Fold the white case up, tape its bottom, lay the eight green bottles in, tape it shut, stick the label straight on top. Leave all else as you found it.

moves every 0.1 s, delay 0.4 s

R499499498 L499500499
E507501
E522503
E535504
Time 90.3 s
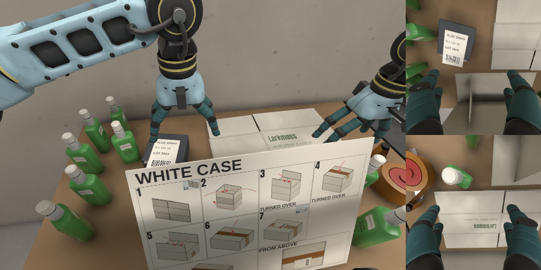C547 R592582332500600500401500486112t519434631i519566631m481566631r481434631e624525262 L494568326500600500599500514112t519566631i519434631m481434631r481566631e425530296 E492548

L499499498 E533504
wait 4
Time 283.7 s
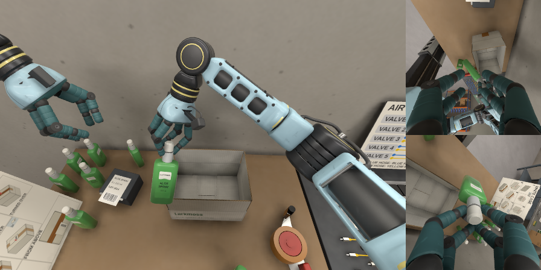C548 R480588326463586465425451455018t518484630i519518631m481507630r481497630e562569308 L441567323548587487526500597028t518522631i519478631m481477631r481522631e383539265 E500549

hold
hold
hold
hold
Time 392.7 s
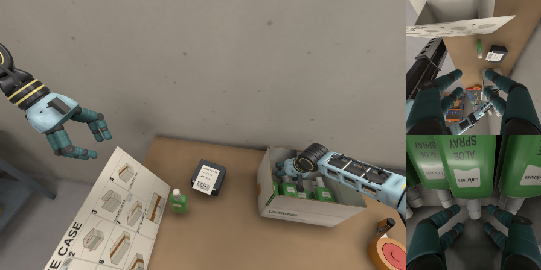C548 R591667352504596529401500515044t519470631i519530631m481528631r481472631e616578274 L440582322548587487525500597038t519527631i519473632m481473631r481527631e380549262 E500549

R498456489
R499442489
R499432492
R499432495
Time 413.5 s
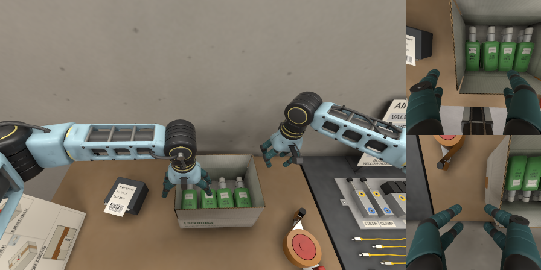C548 R565626342500600500400500496038t519473631i519527631m481527631r481473631e615564284 L492626317500600500600500504112t519566631i519434631m481434631r481566631e417563302 E500549

R493542497 L500541497500501500500
R488529498 L502531498
R482513498 L505517499
R476502497 L508507498
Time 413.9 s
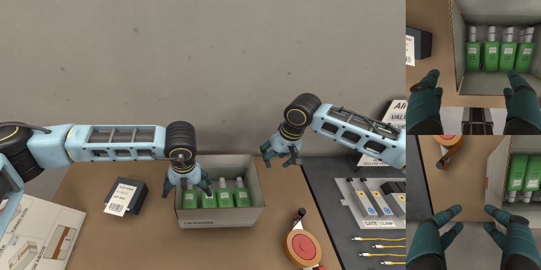C548 R564632342500600500400500496038t519473631i519527631m481527631r481473631e614565284 L492631316500600499600500504112t519566631i519434631m481434631r481566631e417565302 E500549

R471499497 L510500499
R468501497i500501500 L512496499
R467507498 L516497500
R466512498m500502500 L521499500
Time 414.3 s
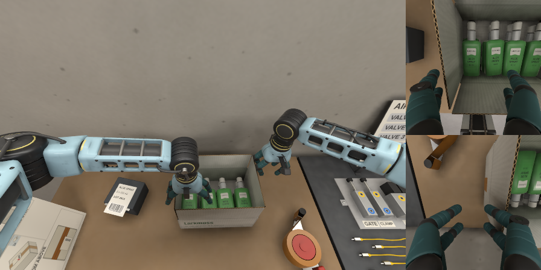C548 R559639341500600500400500496038t519473631i519526631m481526631r481473631e611568286 L493640316500600499600501503112t519566631i519434631m481434631r481566631e420569302 E500549

R467517498i500503500m500503501 L526504500i500501500
R470521498m500504501 L529508500
R474526497i500505500m500505501 L531513499
R479528498i500506501m500506501 L530517499i500503501m500503501
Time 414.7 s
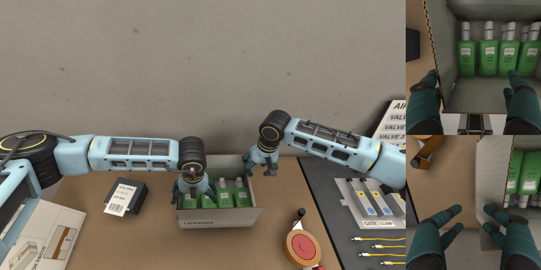C548 R549641341500600500400500496036t519473631i519525631m481525631r481473631e605571291 L499639316500600499600501503112t519566631i519433631m481433631r481566631e425570304 E500549

R484529498m500507501 L527522499i500505502m500505502
R490528498i500506501m500507501 L522525499i500506502m500506502
R494524498i500506501m500507501e489508503 L517528499i500507502m500507502
R497520498 L512529499i500507503
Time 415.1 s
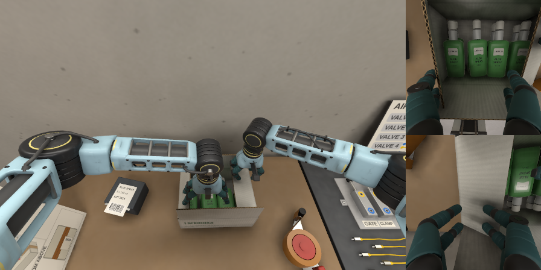C548 R540649341500600500400500496036t519473631i519525630m481524630r481473631e598576294 L509643317499600499600501503112t519566631i519430629m481430630r481566631e436573305 E500549

R498513499 L508528499i500507503m500507503
R499511499t499503500i500496500m500495500r500504500 L505524499i500507503
Rt500507499i500488498m500487498r500510498 L502519499
R501503499t500511498i500481495m500481495r500516496 L500514500m500506502
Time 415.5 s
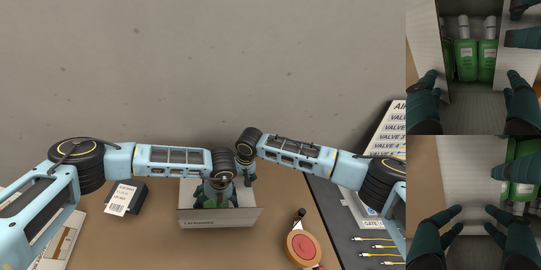C548 R537657341500600500400500496042t519472631i519530631m481530631r481473631e594579295 L516652317499600499600501503112t519566631i519432630m481432630r481566631e444577304 E500549

R504483500m500484495 L500509500i500506502m500505502
R507457500500500501500t500494502i500507501m500507501r500492502
R508434502t500490503i500512503
R508424505t500492502 Li500504501m500503501
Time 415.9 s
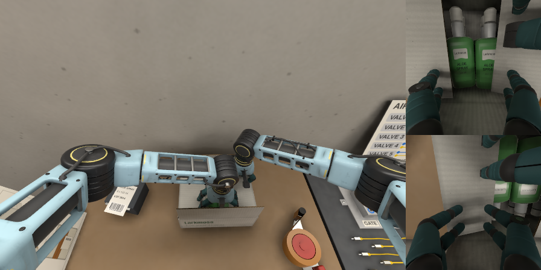C548 R537659341501600500400501496026t519479629i519521630m481520630r481481629e593579296 L517659317499600499600501503112t519566631i519434631m481435631r481566631e446580303 E500549

R506424514 Li500503501m500502501
R504432525e497471512 Li500502501
R501454541e481477519 Li500501501m500501500r500501500
R499479554 Li500501501
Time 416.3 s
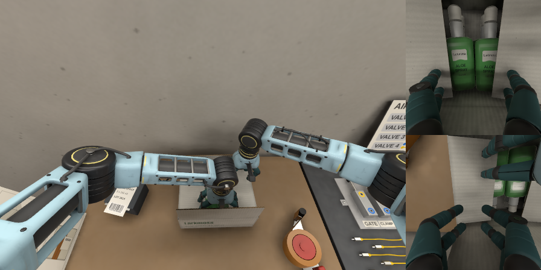C548 R539641341500600501400500496036t519473631i519525631m481525630r481475631e599572295 L517660317499600500600501503112t519566631i519436632m481436632r481566631e446580302 E500549

R498512556 Li500500501
R498537549 Li500499500m500501500
R499551529
R500551511 Li500499499m500499500r500502499
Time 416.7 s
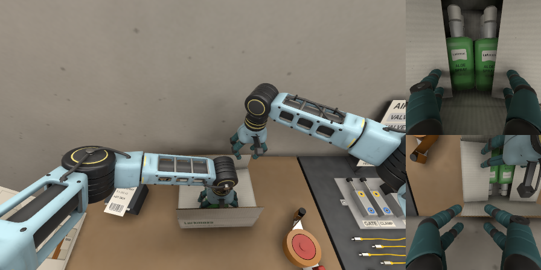C548 R540623354500600500400500496038t519473631i519527631m481527631r481473631e595564300 L517660317500600500600500503112t519566631i519436632m481436632r481565631e446580302 E500549

R501535496
R501518487 Lt500501500m500498500
R501502480 Li500498499
R501495474 Lt500502499m500498499r500502499
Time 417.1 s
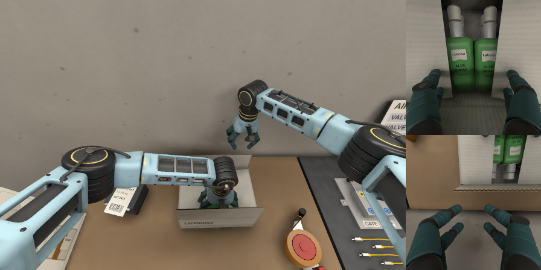C548 R540637366500600498400500496038t519473631i519527631m481527631r481473631e582569304 L517660317500600500600500503112t519566631i519436632m481436632r481565632e446580302 E500549

R501495472 Li500498499
R501499473
R501504473e516500492
R500508470 Li500498499
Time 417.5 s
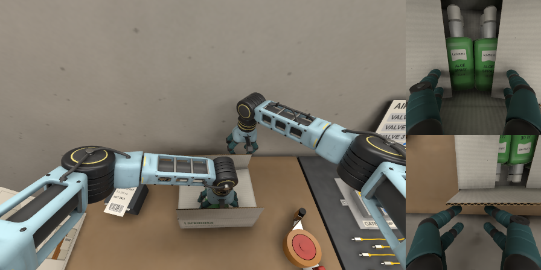C548 R540641361500600500400500496038t519473631i519527631m481527631r481473631e587572302 L517660317500600500600500503112t519565632i519435632m481435632r481566631e446580302 E500549

R500513469
R499518469i500503501
R500521474 Lr500500501
R499523477i500504501 Lt500499501r500499501
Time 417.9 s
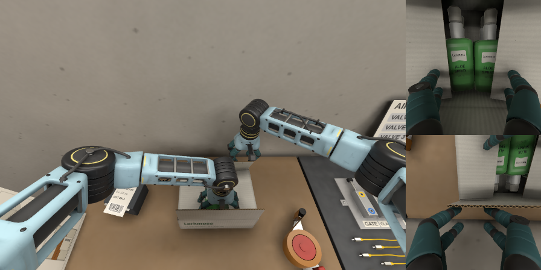C548 R540641354500600501400500497037t519473631i519525630m481527631r481473631e592572299 L517660316500600499600500503112t518567631i519434631m481434631r481567630e446581302 E500549

R500523482
R499523486 Li500499500
R500520491i500504501 Lt500499500
R499517494 L497497500r500498500
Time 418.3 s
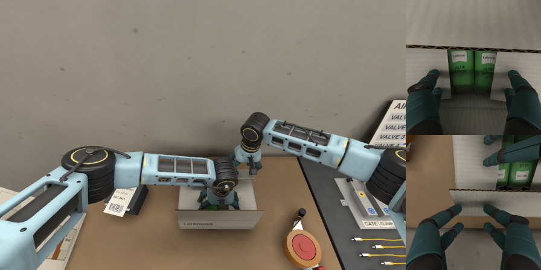C548 R541648344500600501400500497037t519473631i519525630m481527631r481473631e597575295 L517660316500600499600500503112t518567631i519434631m481433631r481567631e446581302 E500549

R499511497i500503501 L494478500t500498500m500501500
L490455500
R499503498 L485433498
L482422494
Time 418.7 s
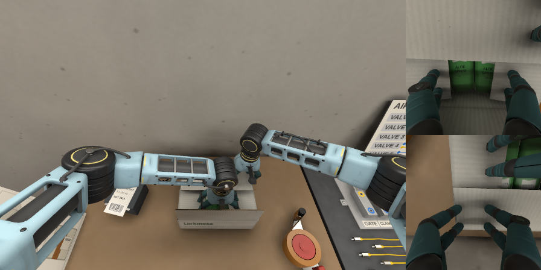C548 R541655341500600500400500496038t519473631i519527631m481527631r481473631e597577294 L517660317500600500600500503112t518567631i519434631m481433631r481567631e446580302 E500549

Rr500499500 L480421485t500501500i500501500r500501500
L480430474
Ri500503501 L483453457
L488479444
